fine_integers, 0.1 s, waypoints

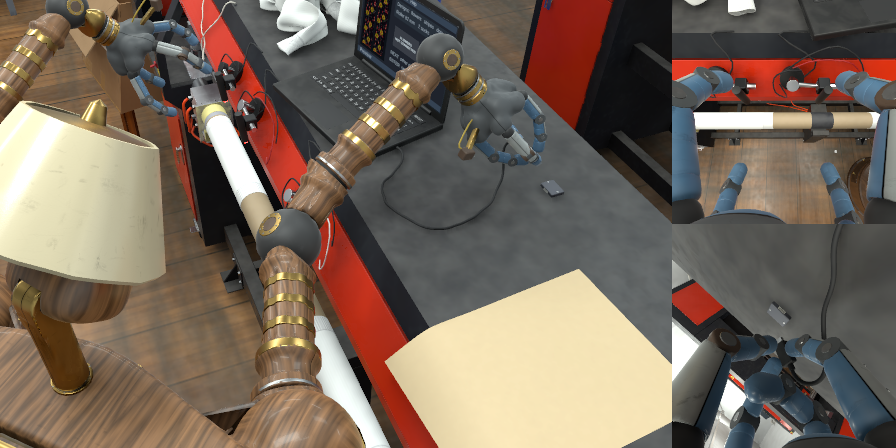R 904 -341 1436, 27 -63 -72, 84 52 -14, 0, tips 0 -25 178, 17 -1 180, 0 -26 113, -17 0 180. L 894 447 1409, 50 -50 -71, -15 -85 50, 160, tips 0 90 179, 89 0 179, 0 -90 179, -89 0 179. Camera -247 -424 2295, 66 28 -70, 40 -92 1
90405,-34052,143566,11435,22020,-6287,0,0,-2483,17842,1660,-97,17979,-7,-2595,11300,-1685,46,17990,89373,44656,140947,24887,-30,7249,15987,0,8974,17868,8912,31,17884,-7,-8973,17906,-8904,23,17876

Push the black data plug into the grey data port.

89924,-35781,143556,14921,19417,-3591,67,0,-2498,17849,954,-64,17539,-8,-2608,11297,-999,-2,17634,89386,44599,140999,24932,-3,7220,15994,0,8966,17871,8921,43,17886,-23,-9029,17900,-8940,14,17872
